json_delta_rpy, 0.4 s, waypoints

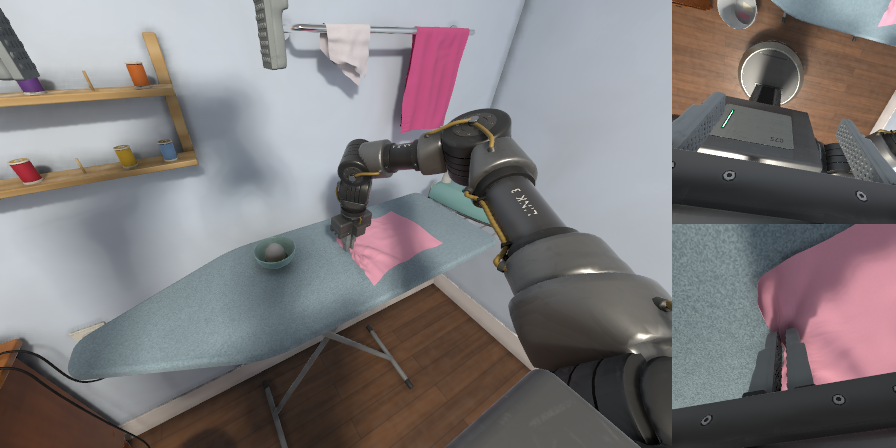R 618 -357 893, 10 1 -99, 11 -99 0, 7. L 313 -40 1390, 0 0 -100, 0 -100 0, 110. Camera 126 -42 1391, 71 -39 -58, -48 -88 0

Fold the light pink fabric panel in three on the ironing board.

{"right": {"position": {"x": 0.9, "y": -2.6, "z": 5.8}, "rotation": {"roll": 0.2, "pitch": -0.1, "yaw": 0.1}, "grip": 0.01}, "left": {"position": {"x": 1.1, "y": -1.1, "z": -0.6}}}
